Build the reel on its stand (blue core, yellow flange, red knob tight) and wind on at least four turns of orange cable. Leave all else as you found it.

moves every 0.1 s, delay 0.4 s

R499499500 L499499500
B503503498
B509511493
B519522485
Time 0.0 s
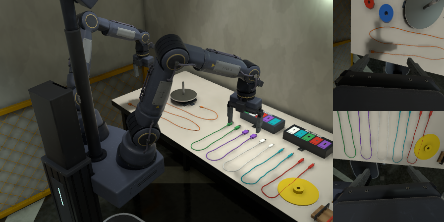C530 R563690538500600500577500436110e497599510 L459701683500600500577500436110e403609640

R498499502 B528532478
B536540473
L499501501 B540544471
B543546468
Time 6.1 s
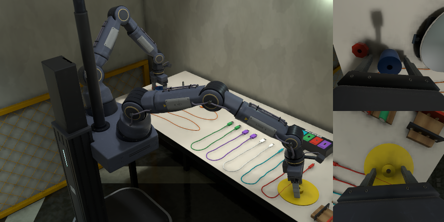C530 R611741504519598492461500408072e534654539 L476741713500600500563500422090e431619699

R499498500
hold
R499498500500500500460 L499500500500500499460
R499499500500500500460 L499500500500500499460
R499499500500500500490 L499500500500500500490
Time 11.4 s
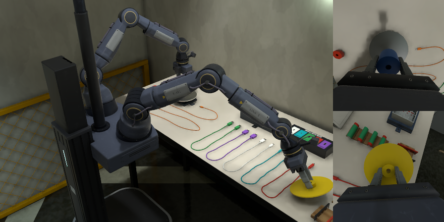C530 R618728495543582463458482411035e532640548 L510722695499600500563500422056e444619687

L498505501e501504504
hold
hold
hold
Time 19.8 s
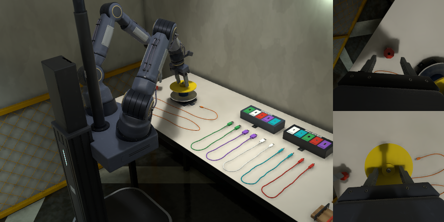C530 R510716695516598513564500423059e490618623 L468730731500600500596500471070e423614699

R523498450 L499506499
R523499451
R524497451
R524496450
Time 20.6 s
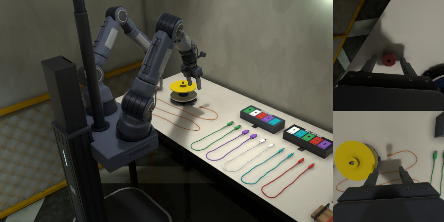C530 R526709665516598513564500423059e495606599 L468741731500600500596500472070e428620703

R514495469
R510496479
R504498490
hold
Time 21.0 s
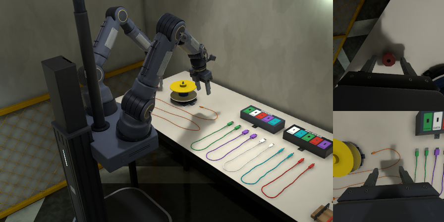C530 R536706646516598513564500423059e497602584 L469741731500600500596500472070e428620703

hold
hold
hold
hold
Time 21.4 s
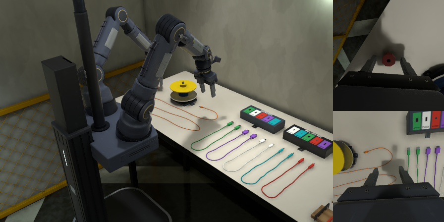C530 R540705639516598513564500423059e497601577 L469741731500600500596500472070e428620703

R499499500
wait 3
L500499500500500500460
L500499500500500500460
L499499499500500500460
L499500499500500500460
L499499499500500500460
L500500500500500500490
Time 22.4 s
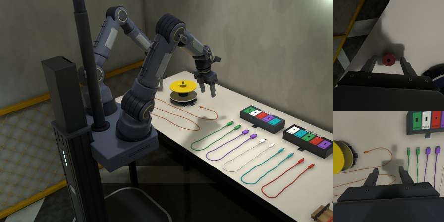C530 R540705639516598513564500423059e497601577 L469740731500600500596500472070e428620703

L500500500500500500490
L500500499500500500490
hold
L499500499
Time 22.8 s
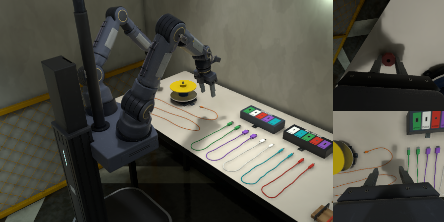C530 R540705639516598513564500423059e497601577 L469740731500600500596500472037e428620703

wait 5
L499486499500491500500
L500472499500481500500
L505460494500470500500
L510457488500462500500e496480476
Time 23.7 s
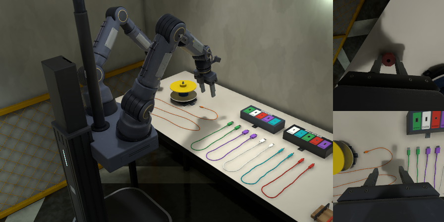C530 R540705639516598513564500423059e497601577 L469740731500600500596500472037e428621703

L518457481500454500500e501481472
L523462475500450500500e507484469
L527467471500448500500e513488467
L528473469500448500500e515492468
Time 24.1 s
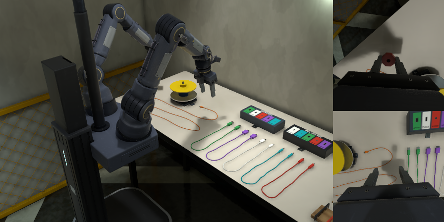C530 R540705639516598513564500423059e497601577 L470729730500600500600500503037e427615698

L530479467500447500500e519496468
L531486466500448500500e522499468
L533493464500448500500e526503468
L534498462500447500500
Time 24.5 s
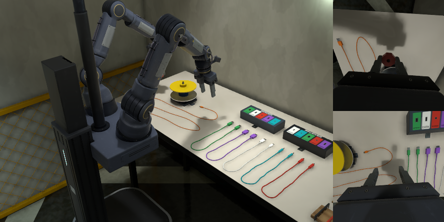C530 R540705639516598513564500423059e497601577 L480714720500600500573500568037e428608685

L531501466500452500500
L528501469500457500500e529514457
L521501477500467500500e527516457
L514500483501478500500e521515463
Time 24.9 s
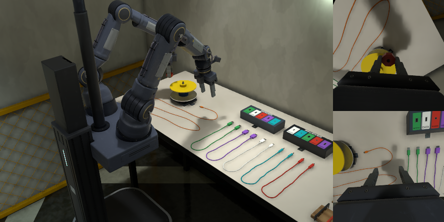C530 R540705639516598513564500423059e497601577 L494709705500600500507500600037e437607671

L506500492500489500500e512509480
Le505504493
L499499501500500499500
hold
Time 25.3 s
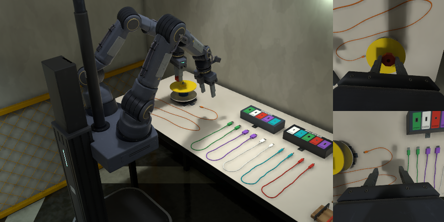C530 R540705639516598513564500423059e497602577 L505710694500600500453500588037e449612655

hold
hold
hold
L498500501
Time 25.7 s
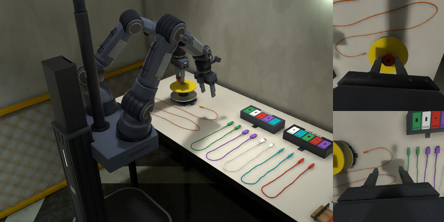C530 R540705639516598513564500423059e497601577 L506710693500600500448500586037e452614649

hold
hold
hold
hold
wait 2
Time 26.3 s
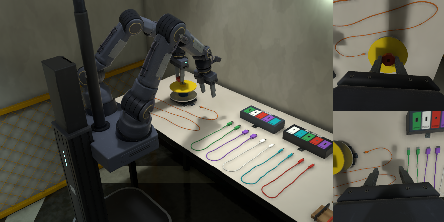C530 R540705639516598513564500423059e497601577 L506710693500600500448500586037e452614650

L504500503e507507499
L509501506e513513497
L510502506e514514497
L507501504e511510497
L502502501e507507497
L500503500e506506496
L499506500
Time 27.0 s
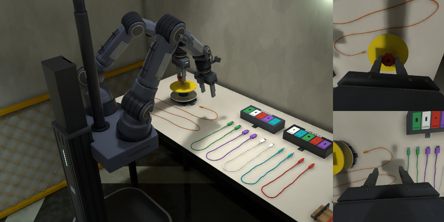C530 R540705639516598513564500423059e497602577 L509710695500600500448500586037e454616649

L499507500
L498506500
hold
hold
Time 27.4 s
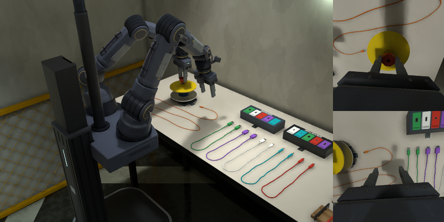C530 R540705639516598513564500423059e497601577 L510711695500600500448500586037e458620647

L498502500500524500500
L498502500500549500500
L498502500500561500500
L498502499500563500500
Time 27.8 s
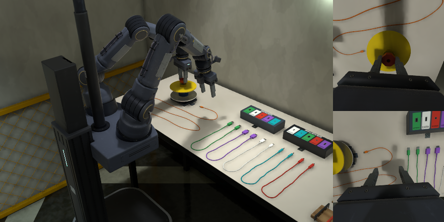C530 R540705639516598513564500423059e497601577 L510713695500600500448500586037e458620647

L498502499500563500500
L498502499500564500500
L498502499500564500500
L498502499500564500500
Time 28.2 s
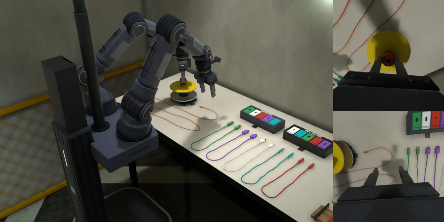C530 R540705639516598513564500423059e497601577 L511713695500600500511500599037e456618652

L498502499500563500500
L497502499500562500500
L497502500500563500500
L497502500500564500500
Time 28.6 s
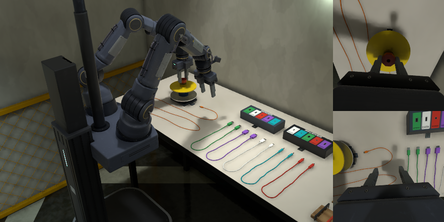C530 R540705639516598513564500423059e497601577 L510713695500600500585500552037e452615661

L497502500500562500500
L497502500500564500500
L497502500500563500500
L497502500500563500500
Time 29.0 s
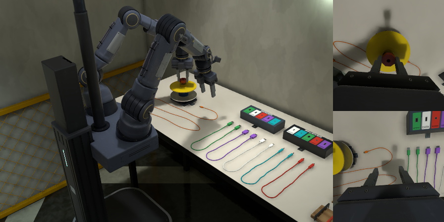C530 R540705639516598513564500423059e497601577 L510713695500600500595500468037e448614669

L497502500500563500500
L497502500500562500500
L497502501500562500500e497506515
L498502501500564500500
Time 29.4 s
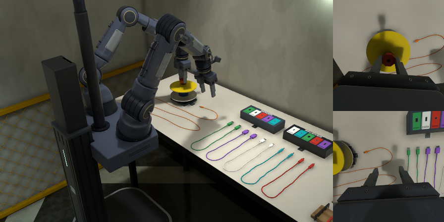C530 R540705639516598513564500423059e497601577 L510713695500600500533500406037e445614678

L498502501500564500500
L498502501500563500500
L498502501500563500500
L498502501500564500500
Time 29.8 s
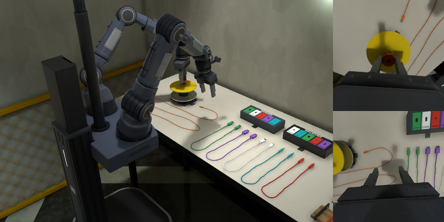C530 R540705639516598513564500423059e497601577 L510713695500600500448500415037e442616685

L498502501500564500500
L498502500500562500500
L498502500500563500500
L498502500500564500500
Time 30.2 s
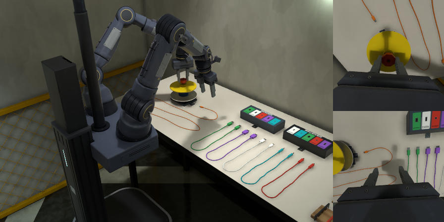C530 R540705639516598513564500423059e497601577 L510713695500600500401500488037e440619691

L498502500500564500500
L498502500500559500512
L498502500500539500500
hold
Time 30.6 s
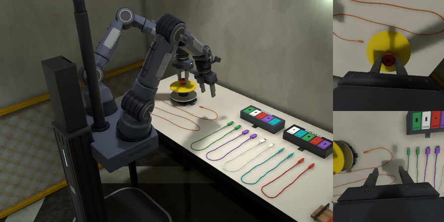C530 R540705639516598513564500423059e497601577 L511713695500600500428500569037e439623697

L499501500
L500499499500497500500
L499499499500476500500
L498499500500452500500
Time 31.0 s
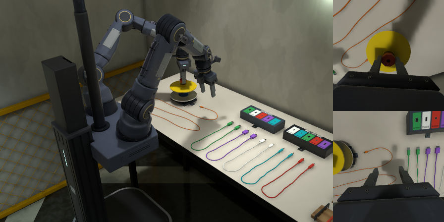C530 R540705639516598513564500423059e497601577 L510714695500600500487500599046e438626702

L498498500500439500500
L499499499500437500500
L499499499500437500500
L499499500501438500500
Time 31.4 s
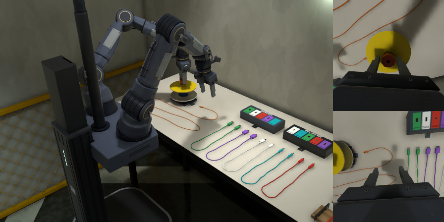C530 R540705639516598513564500423059e497601577 L510714695499600500466500594049e438626702

L499499500501438500500
L499499499500439500500
L499499500500437500500
L499499500500438500500
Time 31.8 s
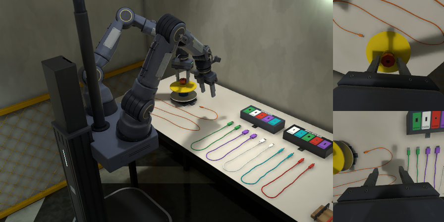C530 R540705639516598513564500423059e497601577 L510714695500600500405500531049e439622696

L499500500501438500500
L499500499501439500500
L499500499500438500500
L499499500500437500500
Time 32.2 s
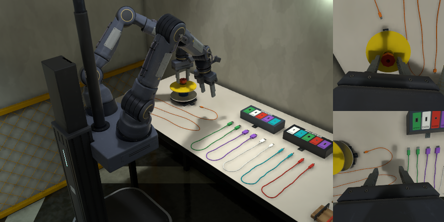C530 R540705639516598513564500423059e497601577 L510714695500600500417499445049e441618690

L499499500500437500500
L499499500500438500500
L499499500500438500500
L499500500500437500500
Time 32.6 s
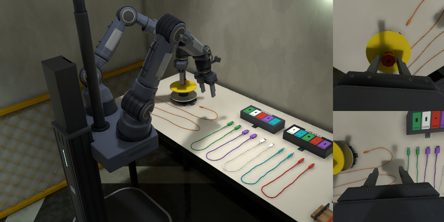C530 R540705639516598513564500423059e497601577 L510714695500600500490500400049e443616683

L499500499500438500500
L499500499500438500500
L499499500500438500500e510502477
L499499500500439500500
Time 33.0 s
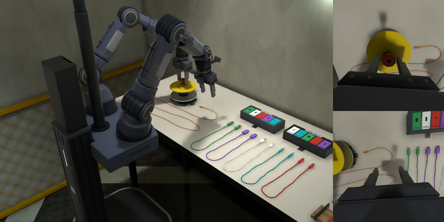C530 R540705639516598513564500423059e497601577 L510714696500600500572500431049e446614676

L499499500501437500500
L499499500501437500500
L498500499500438500500
L499500500500438500500
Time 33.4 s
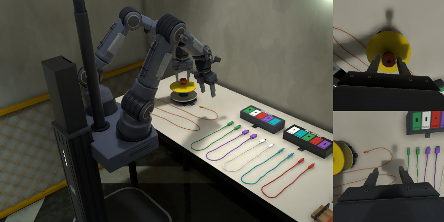C530 R540705639516598513564500423059e497601577 L510714696500600500599500512049e449614667

L499499500500438500500
L499499500500442500460
L499499500500462500460
L499500500500486500460
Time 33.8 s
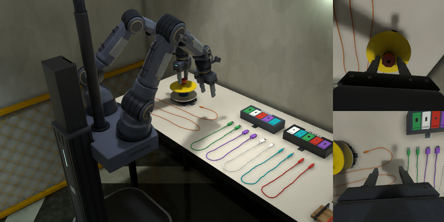C530 R540705639516598513564500423059e497601577 L510714695500600500552500586049e453616658

hold
hold
L499499500501501500463
hold
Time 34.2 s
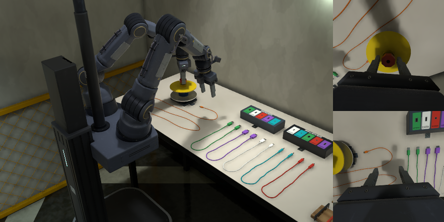C530 R540705639516598513564500423059e497601577 L510714695500600500488500599049e457619651

hold
L498499500500525499500
L498499500500550499500
L498499500500562500500
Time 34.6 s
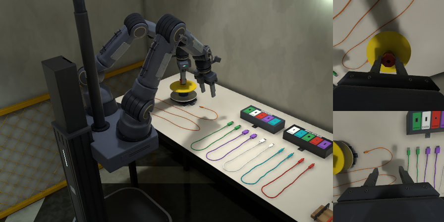C530 R540705639516598513564500423059e497601577 L510714695499600500487500599037e457619651

L498499500500563500500
L498499500500563500500
L498499500500562500500
L498499500499562500500
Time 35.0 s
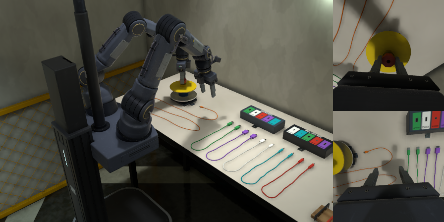C530 R540705639516598513564500423059e497601577 L510714695500600500532500595037e455617654

L498499499499563500500
L498499499500562500500
L498499499500563500500
L498499499499562500500
